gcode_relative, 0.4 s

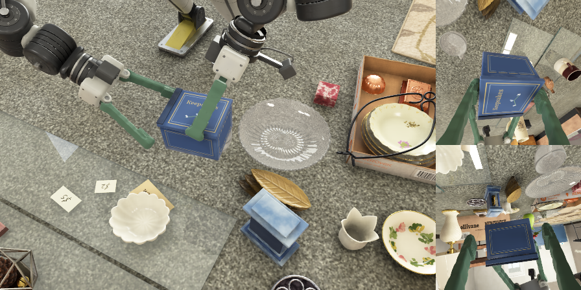R 548 153 248, -9 88 -47, -99 -11 -2, 124. L 538 247 288, 31 -30 -90, 95 18 27, 104. Camera 946 470 810, -54 -26 -80, -42 91 -1

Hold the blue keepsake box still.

T1 G91 G1 X-4.2 Y45.1 Z-10.2 A0.8 B-0.4 C0.3 S124.0
T2 G91 G1 X0.1 Y-0.6 Z0.0 A0.0 B0.0 C0.0 S89.0
